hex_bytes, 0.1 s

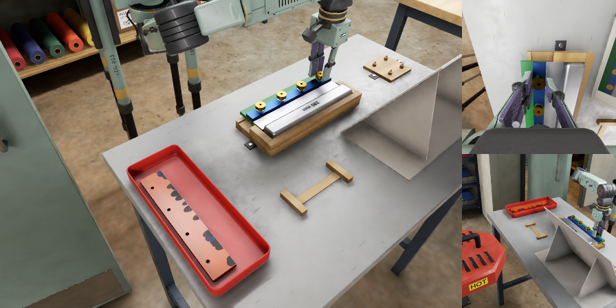R 233 529 803, 0 100 0, 60 0 -80, 24. Base. Camera 603, -1 73 69, 100 1 0

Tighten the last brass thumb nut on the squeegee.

800800800800800800DFC800800800
